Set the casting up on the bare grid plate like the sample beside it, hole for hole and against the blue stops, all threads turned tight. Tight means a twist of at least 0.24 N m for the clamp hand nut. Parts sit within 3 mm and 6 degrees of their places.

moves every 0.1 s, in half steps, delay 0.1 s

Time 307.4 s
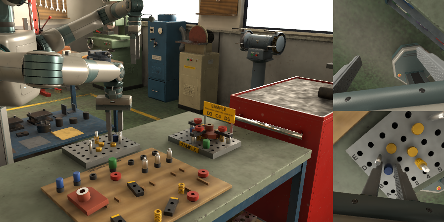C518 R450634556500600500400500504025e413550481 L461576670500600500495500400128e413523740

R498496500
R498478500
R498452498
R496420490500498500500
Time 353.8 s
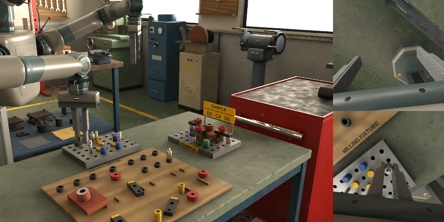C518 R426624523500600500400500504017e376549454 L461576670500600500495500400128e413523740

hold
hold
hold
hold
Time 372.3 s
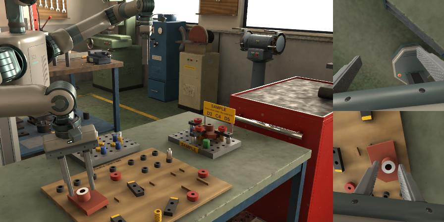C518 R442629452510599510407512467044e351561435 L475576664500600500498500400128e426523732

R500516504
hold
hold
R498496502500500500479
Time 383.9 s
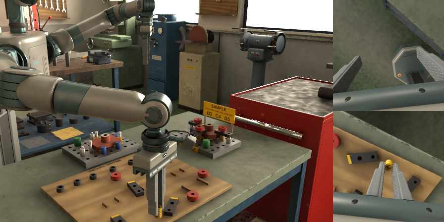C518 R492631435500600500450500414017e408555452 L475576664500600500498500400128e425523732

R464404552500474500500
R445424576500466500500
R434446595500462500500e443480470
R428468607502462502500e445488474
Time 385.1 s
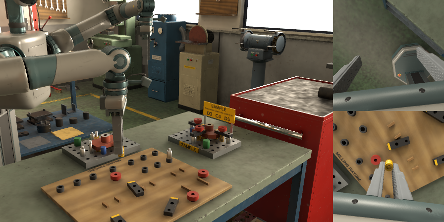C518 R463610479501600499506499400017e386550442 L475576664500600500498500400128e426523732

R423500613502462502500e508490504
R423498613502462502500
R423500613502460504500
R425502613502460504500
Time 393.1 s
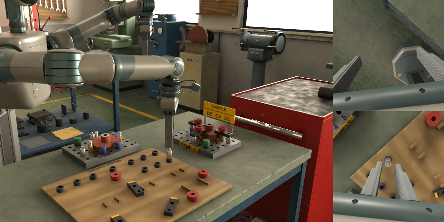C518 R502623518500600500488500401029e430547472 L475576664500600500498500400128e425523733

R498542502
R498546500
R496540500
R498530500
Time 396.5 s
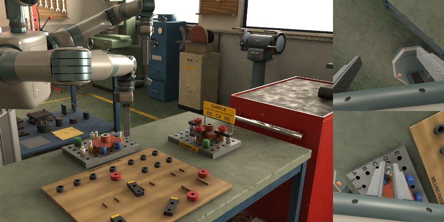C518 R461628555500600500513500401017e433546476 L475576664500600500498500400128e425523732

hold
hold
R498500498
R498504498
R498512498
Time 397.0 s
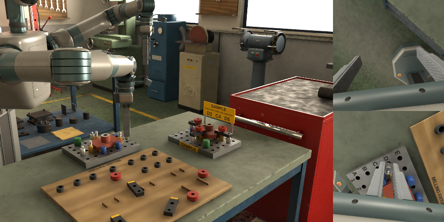C518 R461629555500600500513500401017e433547476 L475576665500600500498500400128e425523732

R498516500
R498514500
hold
hold
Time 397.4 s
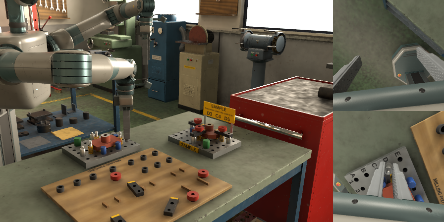C518 R461631555500600500513500401017e434548476 L475576664500600500498500400128e425523732

R498498500
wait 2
R498504500
R498510500
R498514500
R498512500500500500510
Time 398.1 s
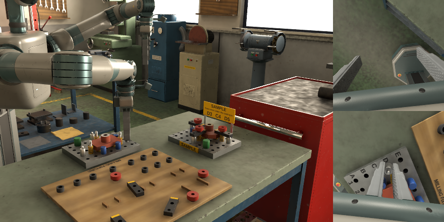C518 R461633556500600500513500401017e434549476 L475576665500600500498500400128e425523732

R498506500500500500506
R498498498
R498478498e498480500
R498454498e496470500
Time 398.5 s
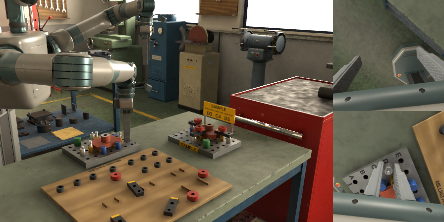C518 R461634555500600500513500401023e434550476 L475576665500600500498500400128e425523732

R500426496500506498500e490458494
R501414486500516500500e484456491
R512420463500528500503
R521438439500538500504
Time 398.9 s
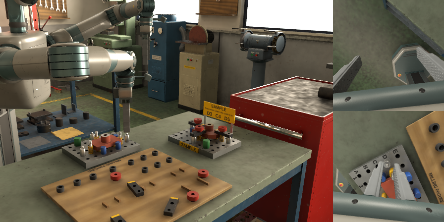C518 R462622554500600500508500400024e432544475 L475576665500600500498500400128e425523733

R529460419500544500500
R532474411500548500500
R532484409500548500500
R532490409500548500503e460500464
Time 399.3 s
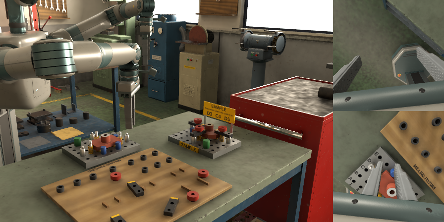C518 R467615541500600501482501402027e425541468 L475576664500600500498500400128e425523732

R532494407498548500500
R534496406498548500500
R534498406498546500500
R534498406500546500503
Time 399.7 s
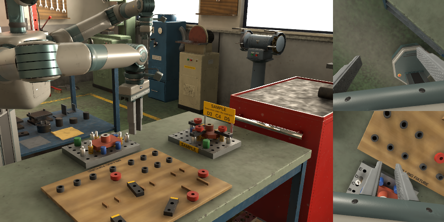C518 R473614524500600500454500411030e417541461 L475576664500600500498500400128e425523732

R532498407500546500500
R532498409498548498500
R532498409498548498500e479502485
R532500409498548498503
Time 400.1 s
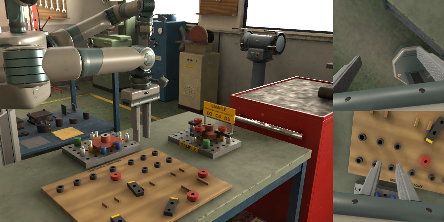C518 R479614508500600500431500428033e412543456 L475576664500600500498500400128e425523732

R534498408500548500500
R534498408500546500500
R534498408498546500500
R532498407498548498500
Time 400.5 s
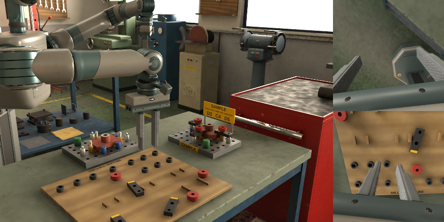C518 R485614492499600501413500450036e409544454 L475576664500600500498500400128e425523732

R532498409498548498500
R532498409498548498500
R534500408498546500500e516500511
R534500408498546500500e521496515
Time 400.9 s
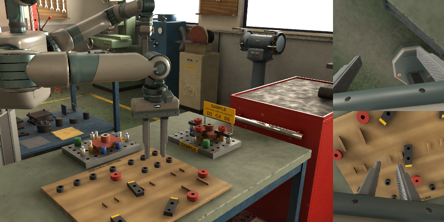C518 R491614476500600500403500477036e408545453 L475576664500600500498500400128e425523732

R534504408498546498500
R532506411498548498500
R532516411498548498500
R531524417498546500500
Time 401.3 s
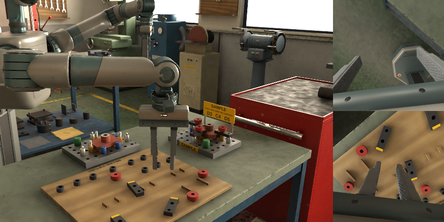C518 R498616459500600500400500506036e411545455 L475576664500600500498500400128e425523732

R521536435498538500500
R514542461498528498500
R505532482498516498500
hold
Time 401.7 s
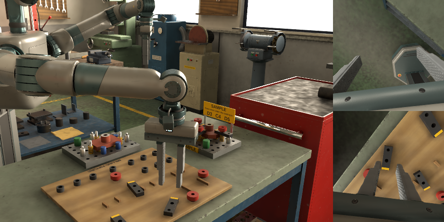C518 R502622449500600500404500528036e416549459 L475576664500600500498500400128e425523732

hold
hold
hold
hold
hold
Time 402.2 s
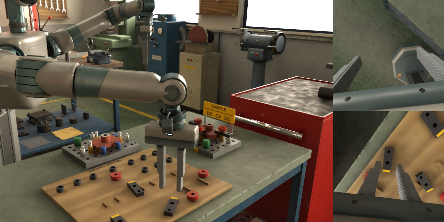C518 R502623448500600500404500529036e417550459 L475576664500600500498500400128e425523732

hold
R496496504
hold
hold
R498496502
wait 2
R500516500500498500500
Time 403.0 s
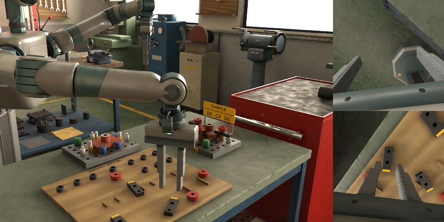C518 R502623448500600500404500529036e416550459 L475576664500600500498500400128e425523732

R500538500
R500562500500496500500
R500570500500496500500
R500560500
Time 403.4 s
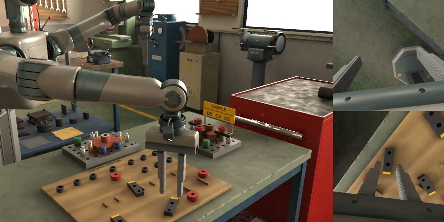C518 R502629448500600500404500528036e417553459 L475576664500600500498500400128e425523732

R498544500
R498522502
hold
hold
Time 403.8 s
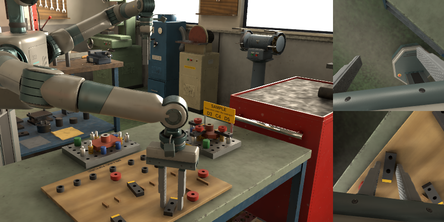C518 R502638448500600500404500527036e418557460 L475576664500600500498500400128e425523732

R498496502500500500478
hold
hold
hold
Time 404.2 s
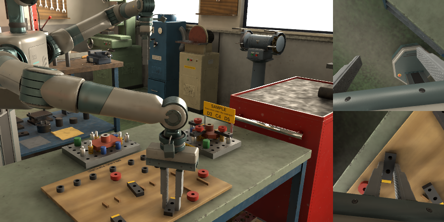C518 R502638448500600500404500527023e418557460 L475576664500600500498500400128e425523732

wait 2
R498480502
R496460502
R496430502500504498500
R494410504500508500500
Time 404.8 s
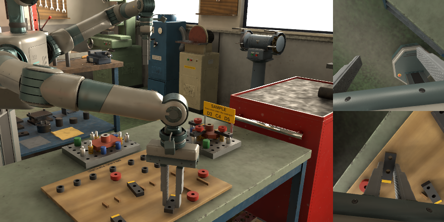C518 R502635448500600500404500527023e418556460 L475576664500600500498500400128e425523732

R485404521500522500500
R474412539500534500500e480452489
R458430560500544500500
R447448572500548500500
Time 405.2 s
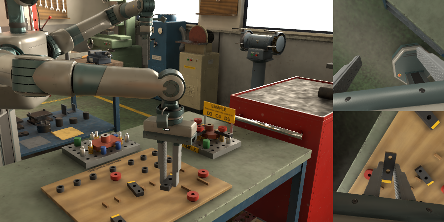C518 R500620452500600500408500540023e415549458 L475576664500600500498500400128e425523732

R441466583500548502500
R440476585502548502500
R440486589502548502500
R440490589502548500500
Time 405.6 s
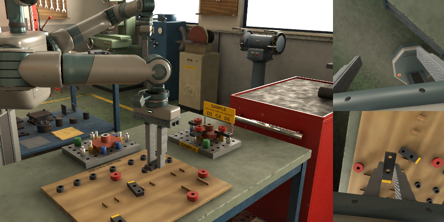C518 R490614465500600499424501565023e406544453 L475576664500600500498500400128e425523732

R438494589502548500500
R438496589502548500500
R438496589502548502500e488492495
R440498591502548502500e494490498
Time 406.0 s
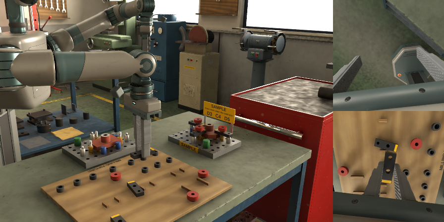C518 R480613480501600499446501584023e400544449 L475576664500600500498500400128e425523732

R440498589502548502500e500490502
R438498589500548502500e498492500
R438498589500550500500e504492504
R438498589502550500500e506488506
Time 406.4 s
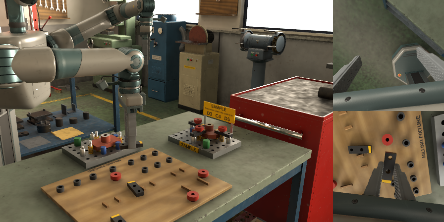C518 R470613496500600499472501596023e399542448 L475576664500600500498500400128e426523732

R440498589502548500500e512486509
R440496589502548502500e521490513
R440496589500548502500e527488517
R440496589500548502500e529484519
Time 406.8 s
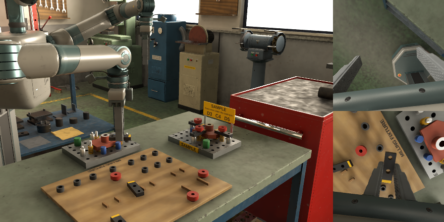C518 R460613511500600500501500600023e400540449 L475576664500600500498500400128e426523732

R440498587500548500500e531482521
R440498587502548500500e535480527
R440498587502548500500e539476530
R440498587502548502500
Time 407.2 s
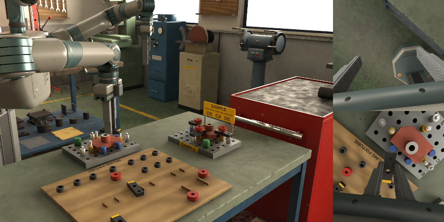C518 R449613526500600500530500595023e405537453 L475576664500600500498500400128e426523732

R440500587500550502500
R440502587500550502500
R438506587500548500500
R441512583502546500500e559476560
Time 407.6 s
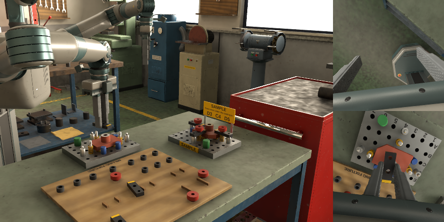C518 R439614541500600499556501583023e413532460 L475576664500600500498500400128e426523732

R453522564502538500500
R468532543502528502500
R483530521
R492522508
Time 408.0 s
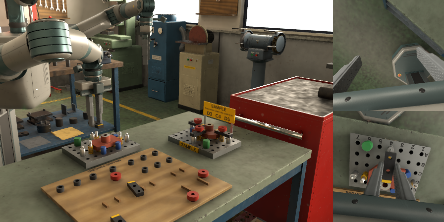C518 R432618552500600500573500569023e422530469 L475576665500600500498500400128e426523732

R498510500
hold
hold
hold
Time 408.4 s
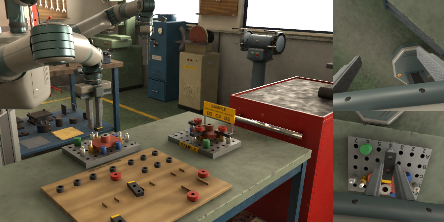C518 R431621552499600500573500568023e424531470 L475576664500600500498500400128e426523732

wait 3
R498498500
hold
R498498498
hold
hold
R498498500
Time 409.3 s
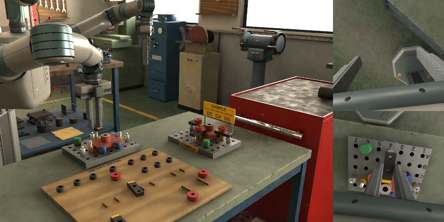C518 R431621552499600500573500568023e424532470 L475576664500600500498500400128e425523732

hold
R498500500500502498500
R498502502498502498500
R496508502
R496512502
R496516500
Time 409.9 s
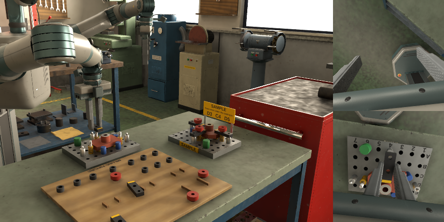C518 R431621552500600500574500567023e425532471 L475576664500600500498500400128e425523732

R498518498
R498520498
R498520500
R498514500
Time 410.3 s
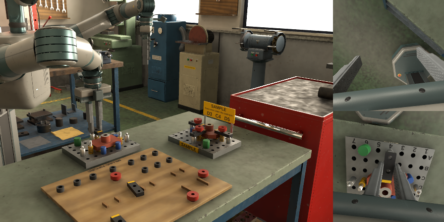C518 R431625552500600499574500567023e426534471 L475576664500600500498500400128e425523732

hold
hold
hold
R498504500
R498510500500500500510
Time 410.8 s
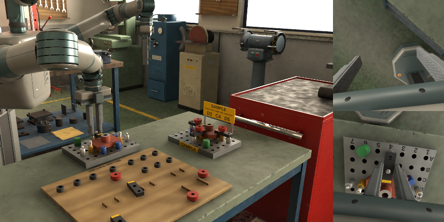C518 R431627552500600499574500567023e426536471 L475576664500600500498500400128e425523732

R498510500500500500506
R498500500
R498478500e494480498
R500456496
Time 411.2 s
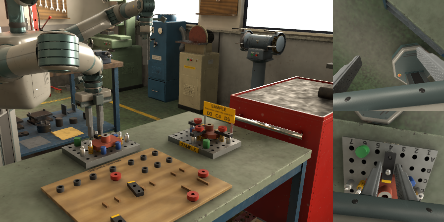C518 R431628552500600499574501567029e427537471 L475576664500600500498500400128e425523732

R507436470
R517430437500502500500
R528442403500504500500
R535462380500504500503e392516410
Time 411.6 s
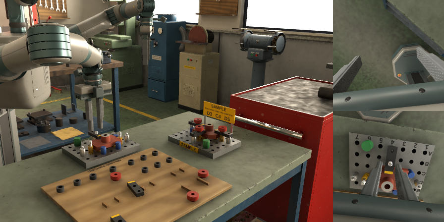C518 R433619548500600499574500567029e420531466 L475576665500600500498500400128e425523732

R537480370500504500500e392530416
R538490368500504500503e399538428
R540496368e407540440
R540498368498504498500
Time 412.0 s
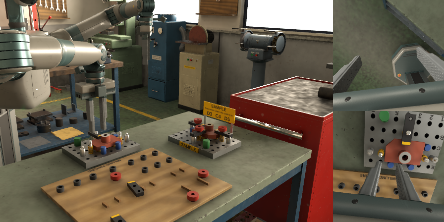C518 R439614527500600501576500565034e401536451 L475576664500600500498500400128e426523732

R540500368498504498500
R540498368498504498500
R540500366498504500500
R540498366498504500503
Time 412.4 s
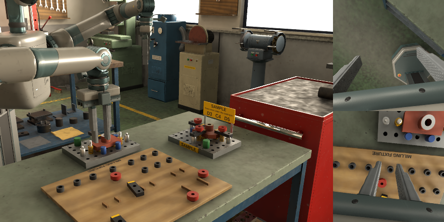C518 R447614504500600501577499564034e386543443 L475576664500600500498500400128e426523732

R542500366498504500500e465512487
R542498368496504498500e478506493
R542498368496504498500
R542498368496504498500
